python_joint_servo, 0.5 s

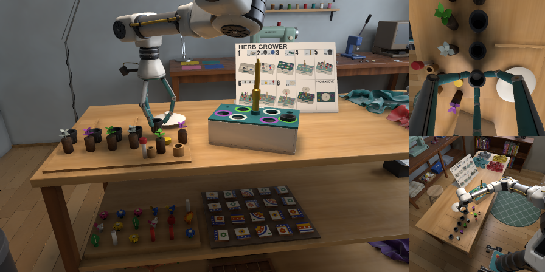R joints 57 41 -74 92 65 -84 77, 593 -235 70, 0 0 -100, 88 -47 0, 39, tips 0 -26 199, 22 13 199, -22 13 199. Torso joints 507. Base. Camera -301 -303 408, 91 -9 -41, -11 -99 -2
arm.servo_j([0.990, 0.715, -1.294, 1.603, 1.126, -1.468, 1.338])
arm.gripper.move(0.039)
arm.move_thumb(0.000, -0.026, 0.199)
arm.move_index(0.022, 0.013, 0.199)
arm.move_middle(-0.022, 0.013, 0.199)
torso.move(0.507)
base.move(0.000, 0.000, 0.000)

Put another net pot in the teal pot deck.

arm.servo_j([1.110, 0.843, -1.224, 1.617, 1.261, -1.579, 1.209])
arm.gripper.move(0.024)
arm.move_thumb(0.000, -0.020, 0.197)
arm.move_index(0.013, 0.008, 0.197)
arm.move_middle(-0.013, 0.009, 0.197)
